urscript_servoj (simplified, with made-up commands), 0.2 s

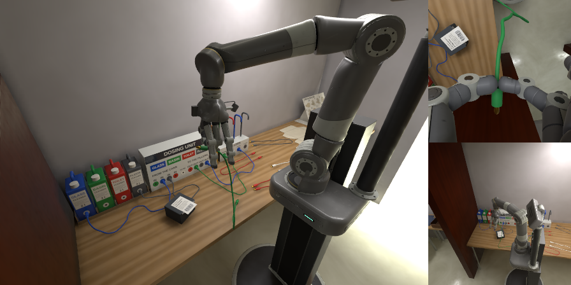R joints 72 -14 28 116 -13 89 -154, 360 -207 501, 10 5 -99, 18 98 7, 0, tips 0 -15 159, 30 98 175, 0 8 161, -30 99 174. Torso joints 861. Base. Camera 682 270 841, -51 -71 -48, -81 59 -1
servoj([1.2643, -0.2392, 0.4865, 2.0227, -0.2263, 1.5476, -2.6903])
rq_move(255)
set_thumb([0.000, -0.015, 0.159])
set_index([0.030, 0.098, 0.175])
set_middle([0.000, 0.008, 0.161])
set_ring([-0.030, 0.099, 0.174])
set_torso([0.861])
set_base([0.000, 0.000, 0.0000])

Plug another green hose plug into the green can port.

servoj([1.2849, -0.1912, 0.4489, 2.0199, -0.2353, 1.5058, -2.6834])
set_thumb([0.000, 0.002, 0.147])
set_index([0.030, 0.095, 0.176])
set_middle([0.000, -0.019, 0.140])
set_ring([-0.030, 0.096, 0.176])
